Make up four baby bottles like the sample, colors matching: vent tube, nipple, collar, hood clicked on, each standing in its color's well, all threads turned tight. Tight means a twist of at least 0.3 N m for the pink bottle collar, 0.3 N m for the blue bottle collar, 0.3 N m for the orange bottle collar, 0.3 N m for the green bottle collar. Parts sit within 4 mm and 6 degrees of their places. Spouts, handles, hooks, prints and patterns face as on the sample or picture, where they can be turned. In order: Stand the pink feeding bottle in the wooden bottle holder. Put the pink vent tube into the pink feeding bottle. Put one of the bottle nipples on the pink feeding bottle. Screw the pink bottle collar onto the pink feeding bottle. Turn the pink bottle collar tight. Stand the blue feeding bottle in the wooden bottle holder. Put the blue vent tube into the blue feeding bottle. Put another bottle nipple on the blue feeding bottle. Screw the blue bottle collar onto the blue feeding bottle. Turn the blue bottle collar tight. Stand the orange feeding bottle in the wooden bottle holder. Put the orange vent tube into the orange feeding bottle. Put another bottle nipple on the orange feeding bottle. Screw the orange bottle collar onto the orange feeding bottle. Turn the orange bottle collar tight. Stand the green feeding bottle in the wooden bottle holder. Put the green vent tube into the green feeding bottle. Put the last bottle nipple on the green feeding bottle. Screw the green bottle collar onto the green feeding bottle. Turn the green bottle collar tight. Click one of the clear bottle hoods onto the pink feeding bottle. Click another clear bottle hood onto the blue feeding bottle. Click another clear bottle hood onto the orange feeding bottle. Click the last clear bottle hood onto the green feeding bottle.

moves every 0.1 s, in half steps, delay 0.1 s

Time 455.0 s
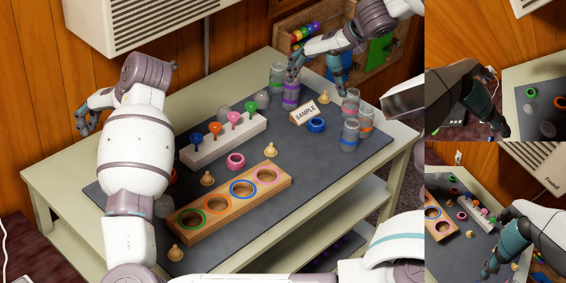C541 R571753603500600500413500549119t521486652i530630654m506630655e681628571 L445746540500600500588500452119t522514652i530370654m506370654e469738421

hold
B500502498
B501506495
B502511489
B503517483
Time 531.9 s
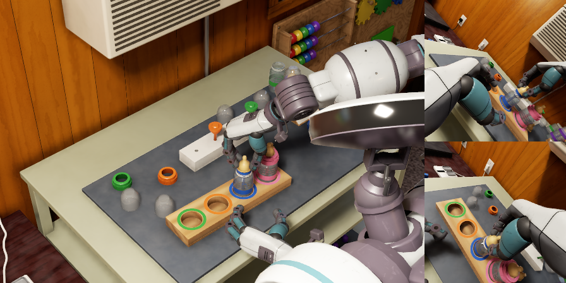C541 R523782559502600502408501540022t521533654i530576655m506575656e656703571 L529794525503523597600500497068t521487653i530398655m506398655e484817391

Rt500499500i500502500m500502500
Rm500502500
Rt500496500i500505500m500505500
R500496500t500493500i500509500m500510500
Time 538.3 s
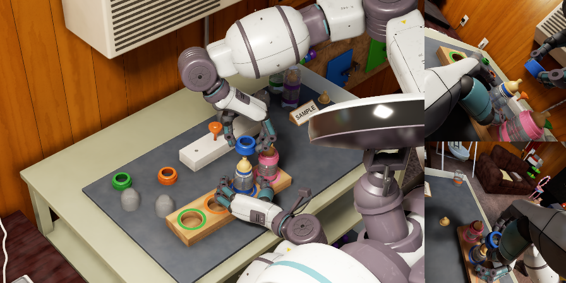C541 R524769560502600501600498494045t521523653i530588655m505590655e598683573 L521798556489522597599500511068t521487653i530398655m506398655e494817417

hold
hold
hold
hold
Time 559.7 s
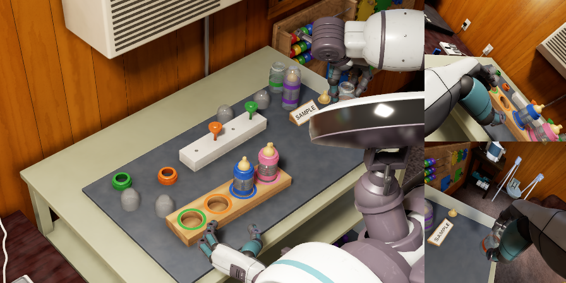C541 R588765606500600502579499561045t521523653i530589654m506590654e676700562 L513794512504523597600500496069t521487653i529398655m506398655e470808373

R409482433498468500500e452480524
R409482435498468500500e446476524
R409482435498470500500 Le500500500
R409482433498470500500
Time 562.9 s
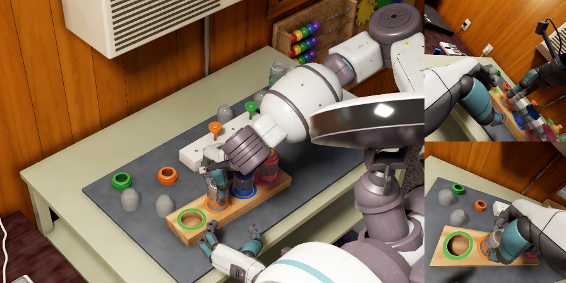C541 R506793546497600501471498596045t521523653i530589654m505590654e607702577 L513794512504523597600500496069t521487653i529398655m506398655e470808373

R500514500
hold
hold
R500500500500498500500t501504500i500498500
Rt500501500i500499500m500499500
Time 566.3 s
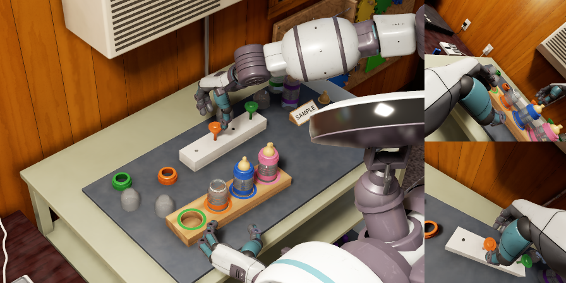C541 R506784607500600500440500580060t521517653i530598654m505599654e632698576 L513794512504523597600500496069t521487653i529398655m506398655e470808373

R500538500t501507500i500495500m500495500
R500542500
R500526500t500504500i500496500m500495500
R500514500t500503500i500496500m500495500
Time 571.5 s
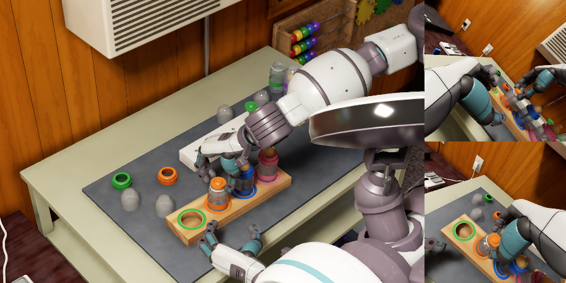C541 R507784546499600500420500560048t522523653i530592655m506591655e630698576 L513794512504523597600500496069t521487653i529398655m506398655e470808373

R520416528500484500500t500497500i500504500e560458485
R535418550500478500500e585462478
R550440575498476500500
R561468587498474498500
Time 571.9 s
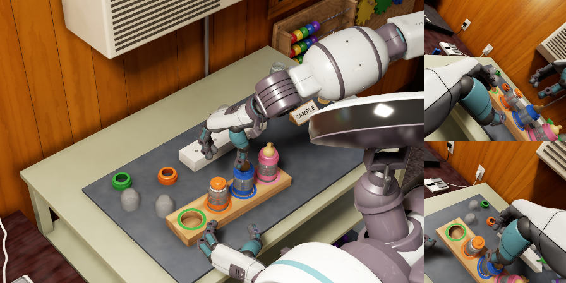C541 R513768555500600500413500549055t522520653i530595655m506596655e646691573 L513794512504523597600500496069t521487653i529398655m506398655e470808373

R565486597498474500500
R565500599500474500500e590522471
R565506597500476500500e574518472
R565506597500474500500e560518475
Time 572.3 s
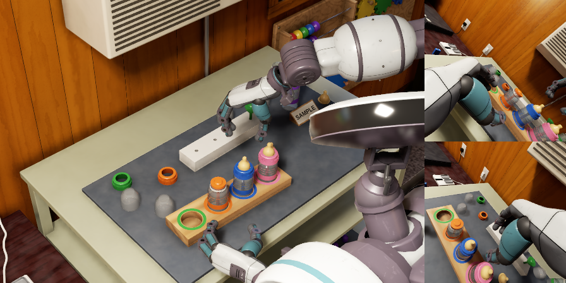C541 R527767574499600499405500532055t522520653i530595655m506596655e664695567 L513793512504523597600500496069t521487653i529398655m506398655e470807373

R565514595500474500500e550520477
R565520595500474500500 Le500504502
R559542586500474498500e525526491
R548558576502474500500
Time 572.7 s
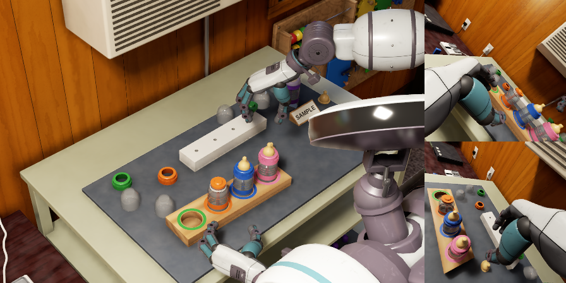C541 R540771593499600499401499513055t522520653i530595655m506596655e673699563 L513793512504522597600500496069t521487653i529398655m506398655e470808373

R538596553500474498500
R523602534500474500500
R511600514500478500500e476526513
R503584505502482500500e474518514
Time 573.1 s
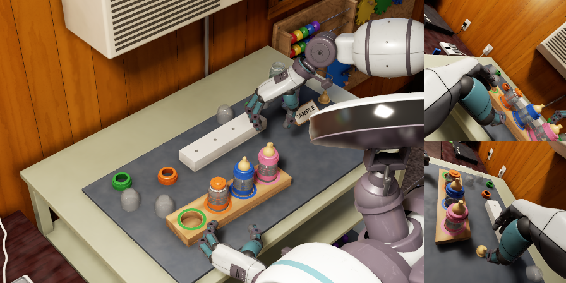C541 R546791601500600498400500496055t522520653i530595655m506596655e670706565 L513794512504523597600500496069t521487653i529398655m506398655e470808373

R500548500502488500500
R502520498
hold
hold
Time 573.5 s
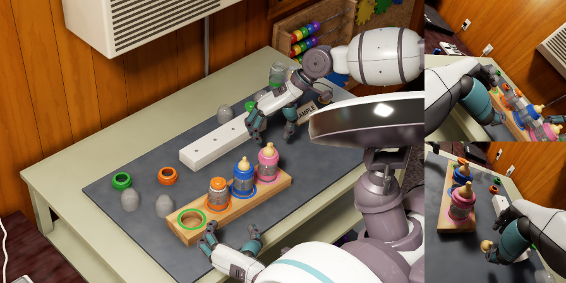C541 R546797602500600499400500490055t522520653i530595655m506596655e668707566 L513794512504523597600500496069t521487653i529398655m506398655e470808373

R500526500t500503500i500498500m500497499
R498550500t500506500i500495500m500494499
R498560500t500506500i500495500
R498546500i500495500m500495500
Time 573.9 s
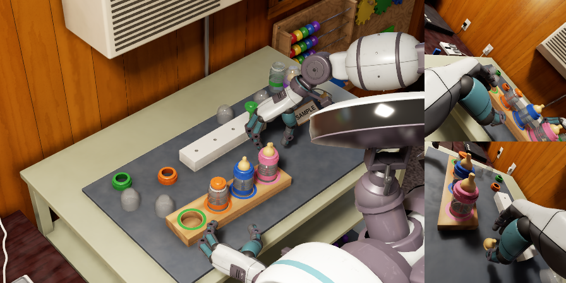C541 R545805602500600498400500490046t522525653i530591655m506591654e666710567 L513794512504523597600500496069t521487653i529398655m506398655e470808373

R500530500t500504500i500495500m500496500
R500516500i500495500m500496500e493498504
R500506500t500504500i500495500m500495500
Rt500504500i500495500m500496500
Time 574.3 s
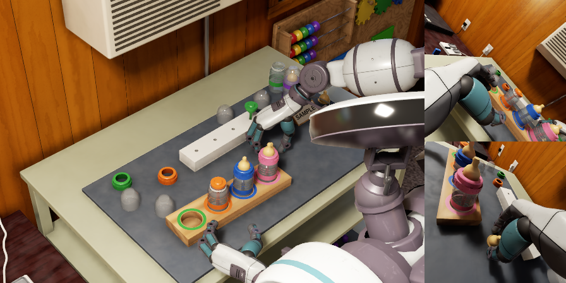C541 R545809602500600499400500490037t522527653i530585655m506586654e665711568 L513794512504523597600500496069t521487653i529398655m506398655e470808373

Ri500494500m500496500
Rt500505500i500494500m500496500
Rt499506500i500494500m500496501
Rt499506500i500493500m500496501
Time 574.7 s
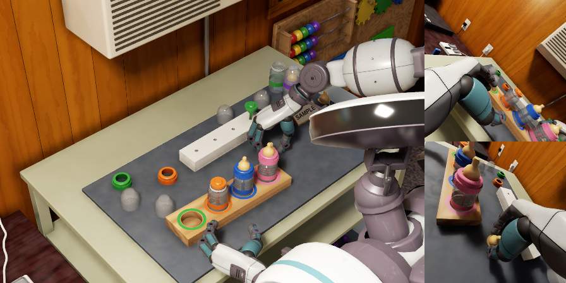C541 R545809602500600499400500490029t522530654i530579655m506580655e665711568 L513794512504523597600500496069t521487653i529398655m506398655e470808373

Rt500506500i500493500m500495500
Rt500507499i500493499m500494499
Rt500503499i500498499m500494499
Rt500505499i500497499m500499500
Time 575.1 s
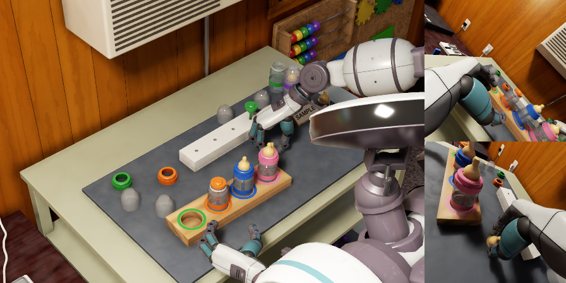C541 R545809602500600499400500490022t522532654i530574655m506575655e665710568 L513794512504523597600500496069t521487653i529398655m506398655e470808373

Rt500508498i500495499m500499499
R500498500500502500500t500509498
R500470500500506500500
R500436500500512500500
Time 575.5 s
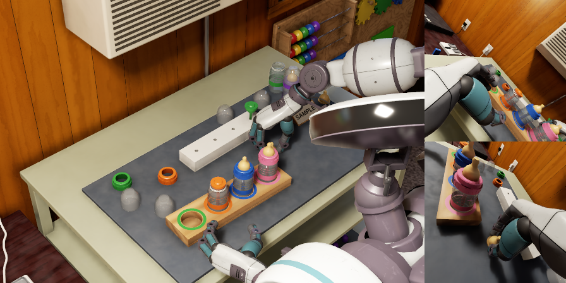C541 R545807602501600498400501492021t521533653i531574655m505576655e665710567 L513794512504523597600500496069t521487653i529398655m506398655e470808373

R498402498500518502500t501507499i499495498
R494390489500522500500t501506499e530462486
R483388477500524500500
R471398459500526500500t501507499
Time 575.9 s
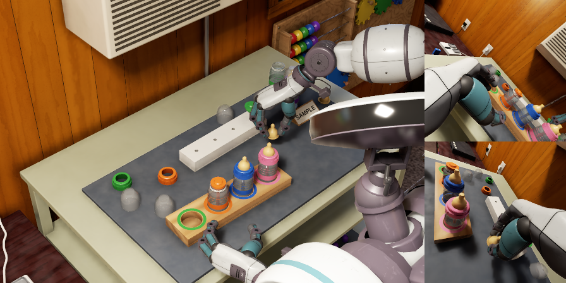C541 R544786599500600499400500507021t521533653i530574655m505576654e672703564 L513794512504522597600500496069t521487653i529398655m506398655e470808373

R457418440500526500500
R448436425500526500500e483470506
R439456413500526500500e468470513
R436470407500526500500e455468518
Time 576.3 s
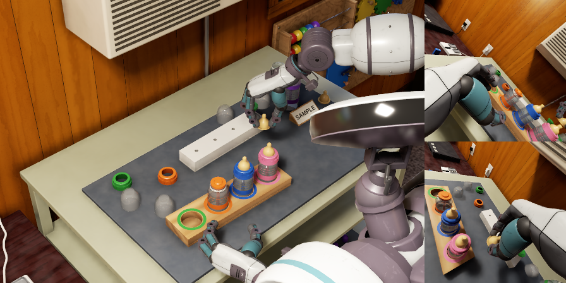C541 R534772585499600499403500526021t521533654i530574655m505576655e670697565 L513793512504522597600500496069t521487653i529398655m506398655e470807373

R435482403498526498500
R433478406500526500500
R433480404500524500500e420472527
R433486404500524500500e408470527
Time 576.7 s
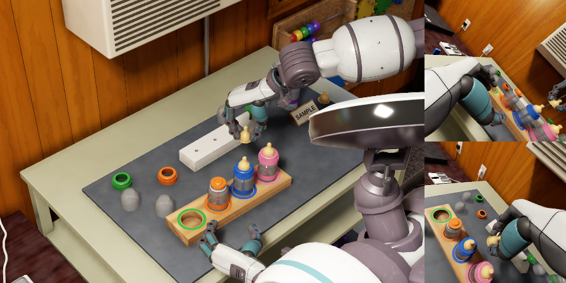C541 R520768565500600500410500543021t521533654i530574655m505576655e656692570 L513794512504523597600500496069t521487653i529398655m506398655e470808373

R433498404498526502500e395476526
R438518409498526500500e386482524
R453542432500522500500
R471556459500518500500
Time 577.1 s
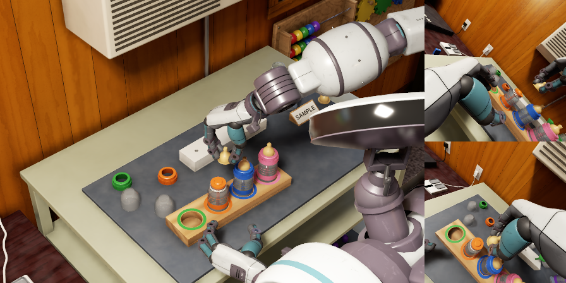C541 R508771548500600500419500558021t521533654i530574655m505576655e634688574 L513794512504523597600500496069t521487653i529398655m506398655e470808373

R488542482500512500500
hold
hold
Rt501506499
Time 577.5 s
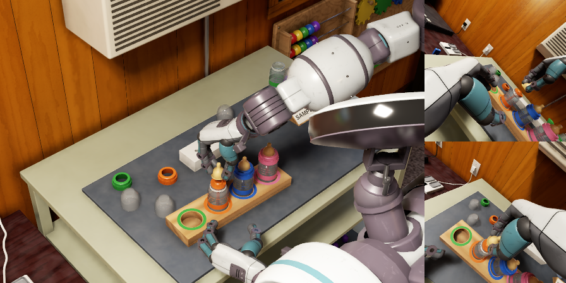C541 R507776546500600500422500562021t521533654i530574655m505576655e629691575 L513794512504523597600500496069t521487653i529398655m506398655e470808373

R500502500
R500516500
R500530500
R500530500e495512503
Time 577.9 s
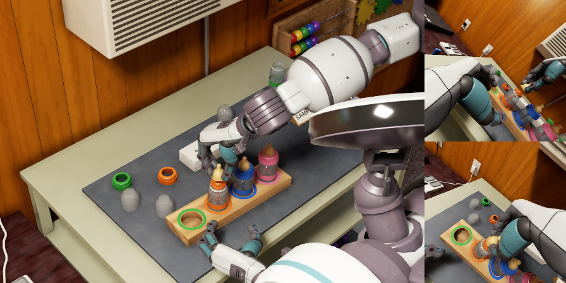C541 R507779545500600500422500562021t521533654i530574655m505576654e628693576 L513794512504523597600500496069t521487653i529398655m506398655e470808373

R498522500e492504502
R500514498
R500510498
hold
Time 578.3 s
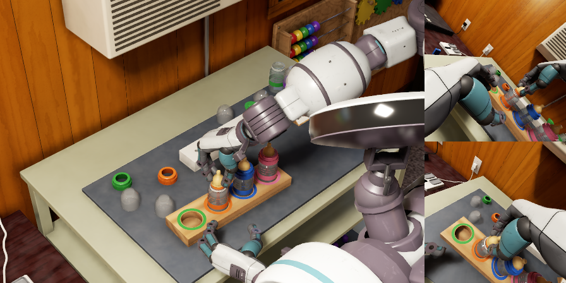C541 R506782545500600500422500562021t521533654i530574655m505576654e627694576 L513794512504523597600500496069t521487653i529398655m506398655e470808373

R500500502
hold
hold
R500500500500502500500t501505499i500497499
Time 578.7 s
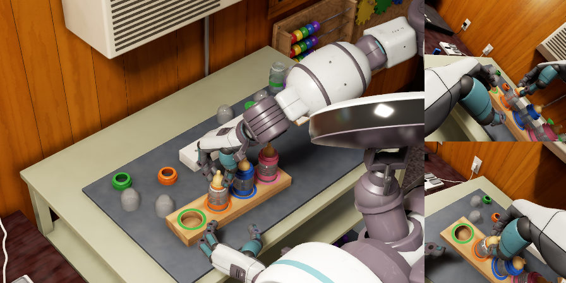C541 R506782546500600500422500562021t521533654i530574655m505576654e627694576 L513794512504523597600500496069t521487653i529398655m506398655e470808373

Rt500502500i500499500m500499500
R500500500500502500500t500499500i500501500m500501500
hold
Rt500499500i500501500m500501500
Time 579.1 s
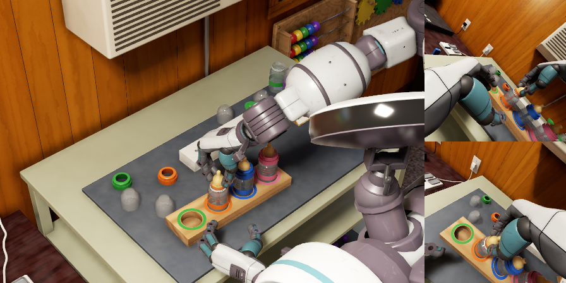C541 R506782546500600500423500563023t521532654i530575655m505576655e627694576 L513794512504523597600500496069t521487653i529398655m506398655e470808373

Rt500499500i500501500m500502500
Rt500497500i500503500m500504500
R500496500t500495500i500508500m500508500
R500470500t500493500i500512500m500510500
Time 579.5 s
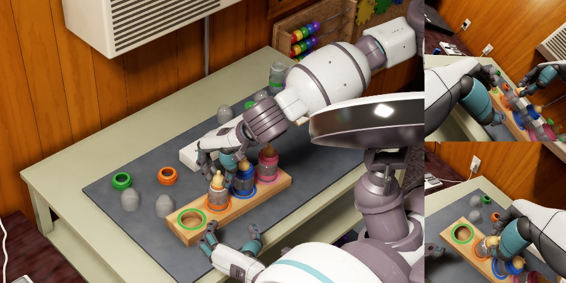C541 R506782546500600500423500563031t521529654i530579655m505581655e627694576 L513794512504523597600500496069t521487653i529398655m506398655e470808373

R496440503500498500500t500492499i500513499m500511500
R479422519t500491499i500512499m500511500e505456493
R461428537t500490500i500511500m500511500e489458494
R442470553t500489500i500511500m500511500e465478499
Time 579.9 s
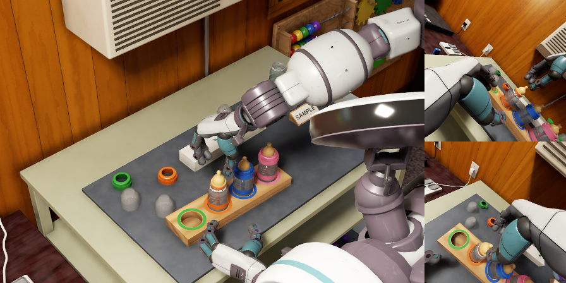C541 R503768549500600500422500563056t521518653i530595655m505595655e627687575 L513794512504523597600500496069t521487653i529398655m506398655e470808373

R430516566i500508500m500508500e448508505
R427550570t500496500i500505500e442524508
R428560568500502502500t501500500e438532507
R434566565e438534505
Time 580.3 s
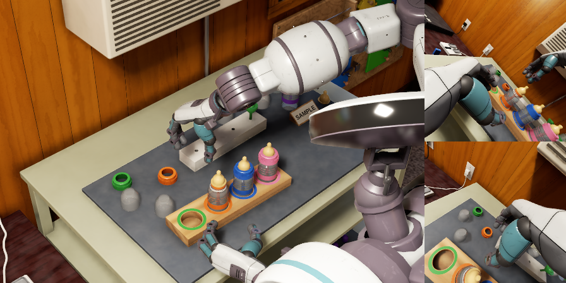C541 R488775563501600499422501563071t521511653i530603655m505603655e616689576 L513794512504523597600500496069t521487653i529398655m506398655e470808373

R437570560e440538504
R442580555t500501500e441544502
R449586549e445552501
R465588536e457554501
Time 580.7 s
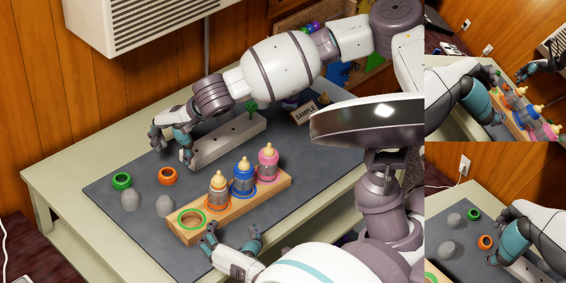C541 R476790574501600499423501563070t522512653i530603655m505603655e603698576 L513794512504523597600500496069t521487653i529398655m506398655e470808373

R480578521e471544500
R493548508
hold
hold
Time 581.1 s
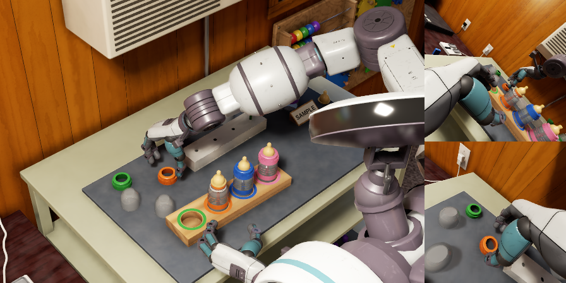C541 R473801577500600500423500563070t522512653i530603655m505603655e599703576 L513794512504523597600500496069t521487653i529398655m506398655e470808373

R502502500500502500500
R500502500
hold
R500504500t500502500i500498500m501498500
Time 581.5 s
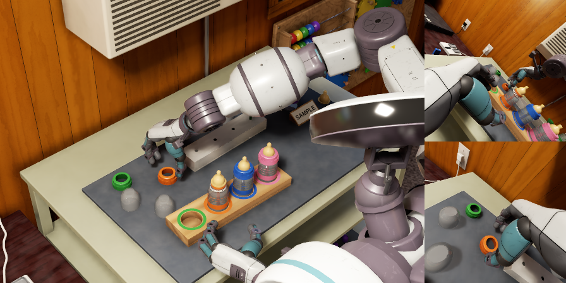C541 R473801577500600500423500564070t522512653i530603655m505603655e599704576 L513794512504523597600500496069t521487653i529398655m506398655e470808373

R502522500t500505500i500495500m501495500
R502540500m500495500
R500542500t500504500i500495500m500495500
R498530500t500504500i500495500m500495500
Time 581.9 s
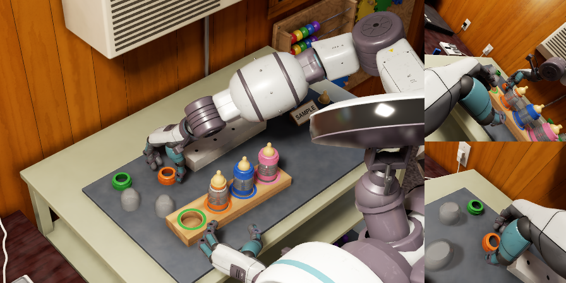C541 R473807577500600500423500564060t522517653i530598655m506598655e598708576 L513794512504523597600500496069t521487653i529398655m506398655e470808373

R500516500t500504500i500495500m500495500
Rt499504500i500495500m500495500
Rt499504500i500495500m500495500
Rt500504500i500495500m500495500
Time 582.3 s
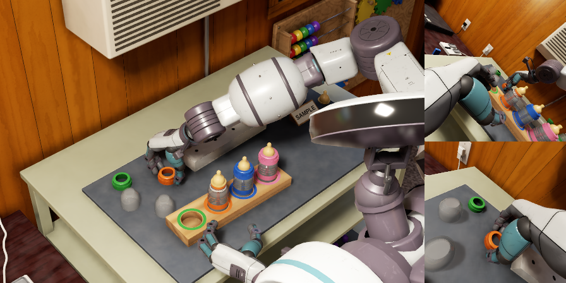C541 R473809577500600500423500564049t521521653i530592655m506591655e598709576 L513794512504523597600500496069t521487653i529398655m506398655e470808373

R500500500t500504500i500495500m500495500
R502494498t500499500i500494500m500499500 L496500503
R507470492t500502500i500499500m500499500e513474501 L486502521
R516440487t501506499i500498499m500498499e525460503 L475504546
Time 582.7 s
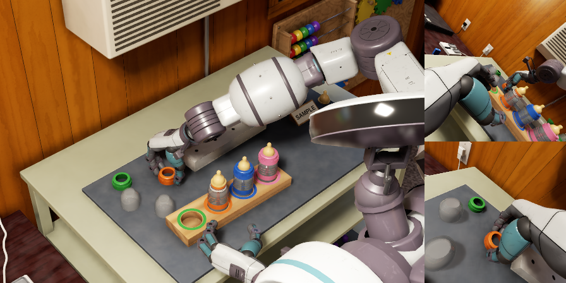C541 R474807576500600500423500564047t521521654i530588655m506589655e599708576 L512794513504523597600500496069t521487653i529398655m506398655e470807374

R531418473t501508499e537450502 L467504568
R548416457i500497499m500497499e556452503 L467508578
R555414450e562452502 L477510586
R560420447500496500500e561456498 L487516586e510508569
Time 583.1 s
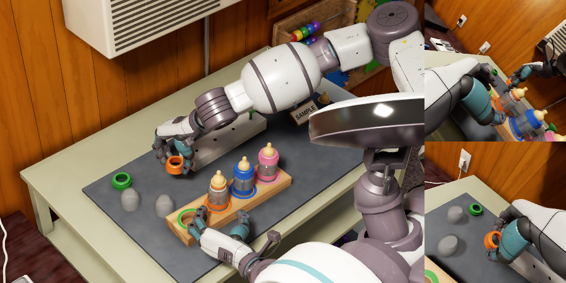C541 R482790569499600500423499564045t522523653i530589654m506589655e609698577 L506795529504522597600500496069t521487653i529398655m506398655e468808385

R555430450500484498500e563460497 L496516578e516508566
R545438460500470498500e564464495 L499512566e515504554
R531462471498452498500e558476494 L502510538e511506532
R519476484498438498500e545474493 Le505502513
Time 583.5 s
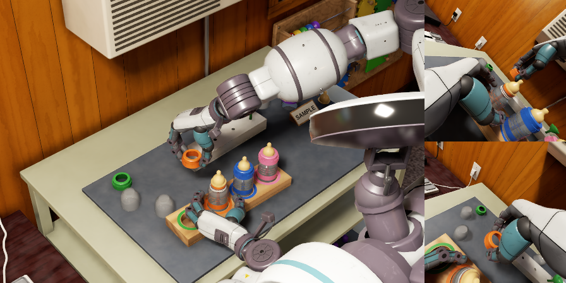C541 R492778560499600500412499547045t522523653i530589654m506589655e622691576 L505798542504522597600500496069t521487653i529398655m506398655e471809396

R512486489498434498500e529466492
R509488492498438500500e521474494
R507488494498442500500
R507490494498442500500
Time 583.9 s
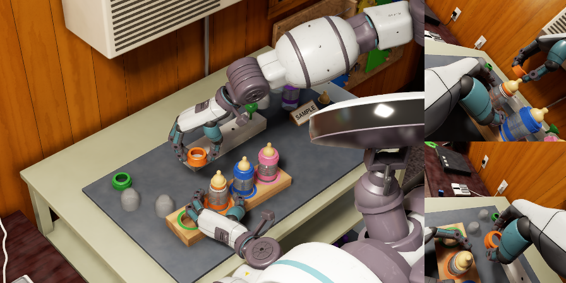C541 R495775558500600500400500500045t522523653i530589654m506589655e627686575 L505798542504523597600500496069t521487653i529398655m506398655e471809396

R507488494498442500500e512554508
R509490494498440500500e513592512 Le500500500
R511492494498436500500e500588510
R511490494498430500500e485564507
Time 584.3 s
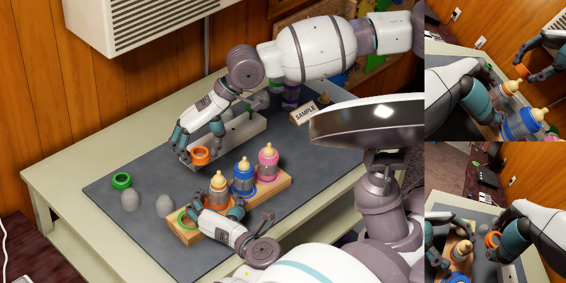C541 R496773556500600500407500463045t522523653i530589654m506589655e629700577 L505798543504523597600500496069t521487653i529398655m506398655e471809396

R510488490498424498500e462540506
R512486487498416498500e444530506
R512484487498408498500e429524504
R514486489500402498500e421516502
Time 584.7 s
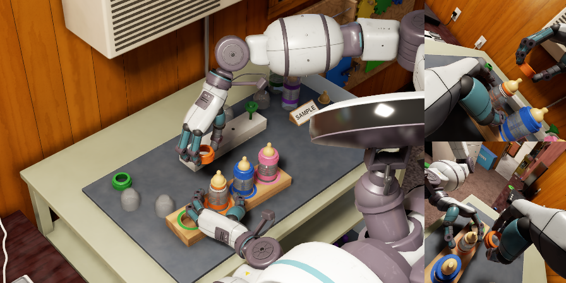C541 R499770554500600500443500418045t522523653i530589654m506589655e620707578 L505798542504523597600500496069t521487653i529398655m506398655e471809396

R514484487500400498500e414508499
R513484485500402498500e409500496
R515488485499402496500e409490492
R515486485500400498500e414474489
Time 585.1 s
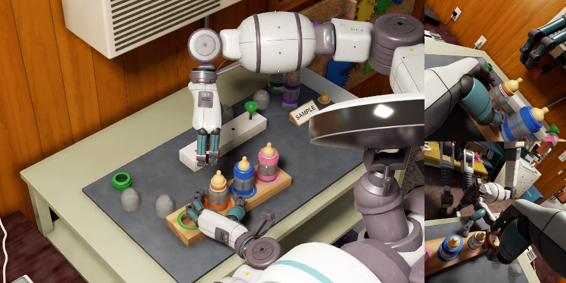C541 R503766552500600500510500400045t522523653i530589654m506589655e604707577 L505798543504523597600500496069t521487653i529398655m506398655e471809396

R515490483500400498500e422476488
R515496483502402498500t499506500e426482487
R515502483502400498500e435446483
R513508485502400498500e433400473 Le500500500
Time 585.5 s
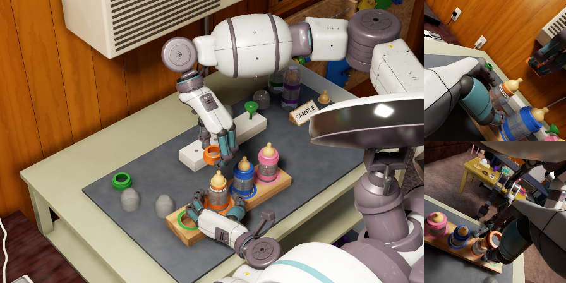C541 R506765549500600500572500431045t521523654i530588654m506589655e590700574 L505798543504523597600500496069t521487653i529398655m506398655e471809396

R510514488504400497500e439396470
R506520491504406497500e447418470
R503522495502416498500e463446477
R502518500500434498500e477474486
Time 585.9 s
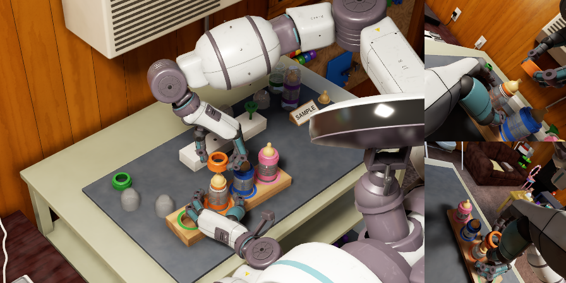C541 R508768547501600501599500490045t521523654i530588654m506589655e581683569 L505798542504522597600500496069t521487653i529398655m506398655e471809396

R500510500500462498500e489492494
R500502500502486500500
hold
hold
